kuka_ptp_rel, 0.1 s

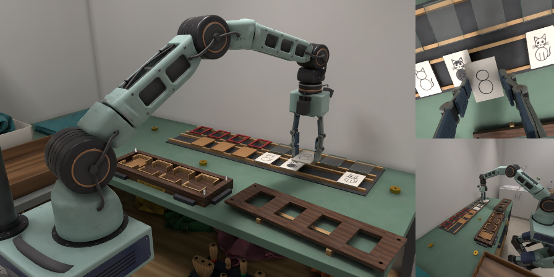R joints 14 51 -7 57 5 72 -19, 649 -188 78, 1 0 -100, 0 -100 0, 55. Torso joints 258. Base. Camera -336 -601 512, 73 58 -35, 61 -79 -3

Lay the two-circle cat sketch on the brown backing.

PTP_REL {A1 -2.36, A2 -3.12, A3 -0.77, A4 5.44, A5 0.38, A6 -2.25, A7 1.21}
GRIP(47.4)
